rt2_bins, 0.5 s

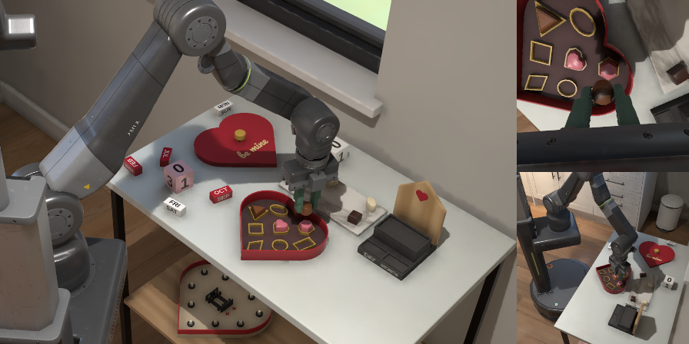R 294 -500 93, 1 0 -100, 44 -90 1, 26. Base. Camera -1076 -381 1360, 76 -1 -65, 4 -100 6

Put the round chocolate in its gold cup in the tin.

0 94 161 117 127 127 96 208 128 128 128
